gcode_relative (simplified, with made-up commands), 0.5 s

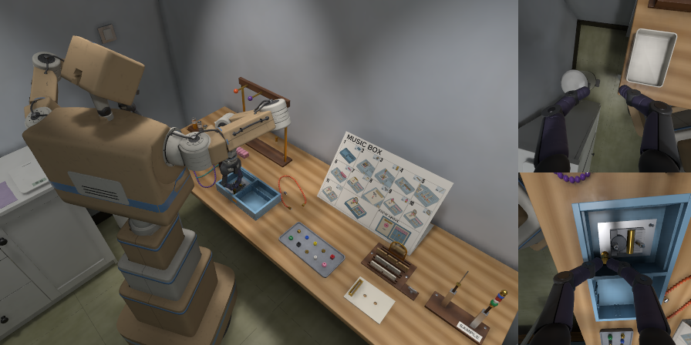R 257 -274 57, 0 -1 -100, 82 -58 1, 5, tips 0 -11 146, 0 10 147. L 481 302 153, 32 1 -95, -27 -96 -10, 44, tips 0 30 146, 0 -30 146. Base. Camera -650 -705 1069, 69 24 -69, 29 -96 -4

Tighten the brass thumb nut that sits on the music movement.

T1 G91 G1 X0.0 Y-0.1 Z-0.2 A0.0 B0.0 C13.8 S4.4
T2 G91 G1 X0.0 Y0.0 Z0.0 A0.0 B0.0 C0.0 S43.5
